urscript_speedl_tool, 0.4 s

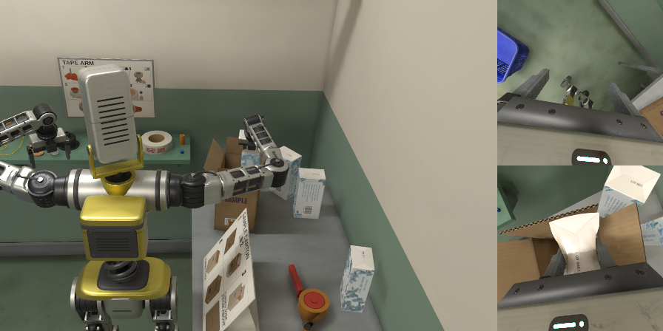R 90 1098 1723, 6 89 46, 99 -1 -11, 50. L -643 1016 1455, -12 98 17, 83 0 56, 110. Base. Camera 1400, 4 56 83, 100 -7 0

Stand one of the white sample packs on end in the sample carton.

speedl(in_tool([-0.081, -0.002, 0.155, 0.00, 0.00, 0.00]), a=5) # right
rq_move(143) # right
speedl(in_tool([0.000, 0.000, 0.000, 0.00, 0.00, 0.00]), a=5) # left
rq_move(0) # left
set_base([0.000, 0.000, 0.000])
